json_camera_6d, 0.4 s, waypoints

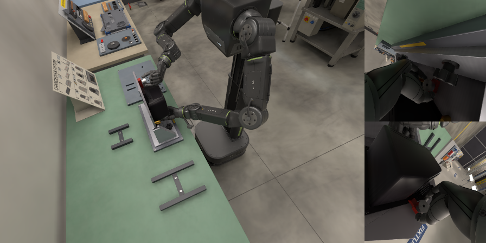R -172 -192 797, -92 37 -13, 39 87 -28, 20, tips 12 16 105, 13 62 105, 6 36 61, -8 33 53, -18 33 48. L -121 -17 934, -93 32 -19, 30 34 -89, 20, tips 12 -16 104, 13 -62 105, 5 -37 62, -8 -34 55, -18 -32 50. Base. Camera 1701, -11 -57 -82
{"right": {"position": [-0.172, -0.192, 0.797], "rotation": [-0.011, 0.314, 0.949, 0.392, 0.875, -0.285], "gripper": 0.020, "thumb": [0.012, 0.016, 0.105], "index": [0.013, 0.062, 0.105], "middle": [0.006, 0.036, 0.061], "ring": [-0.008, 0.033, 0.053], "little": [-0.018, 0.033, 0.048]}, "left": {"position": [-0.121, -0.017, 0.934], "rotation": [0.222, 0.883, 0.414, 0.304, 0.341, -0.890], "gripper": 0.020, "thumb": [0.012, -0.016, 0.104], "index": [0.013, -0.062, 0.105], "middle": [0.005, -0.037, 0.062], "ring": [-0.008, -0.034, 0.055], "little": [-0.018, -0.032, 0.050]}, "base": [0.000, 0.000, 0.000]}

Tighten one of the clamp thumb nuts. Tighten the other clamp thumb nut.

{"right": {"position": [-0.172, -0.191, 0.797], "rotation": [-0.007, 0.320, 0.947, 0.392, 0.872, -0.292], "gripper": 0.000, "thumb": [0.015, 0.042, 0.098], "index": [0.016, 0.038, 0.098], "middle": [0.006, 0.036, 0.059], "ring": [-0.008, 0.034, 0.053], "little": [-0.018, 0.033, 0.048]}, "left": {"position": [-0.121, -0.017, 0.934], "rotation": [0.221, 0.883, 0.414, 0.305, 0.341, -0.889], "gripper": 0.000, "thumb": [0.015, -0.042, 0.098], "index": [0.016, -0.038, 0.097], "middle": [0.005, -0.036, 0.059], "ring": [-0.008, -0.034, 0.053], "little": [-0.018, -0.032, 0.048]}, "base": [0.000, 0.000, 0.000]}
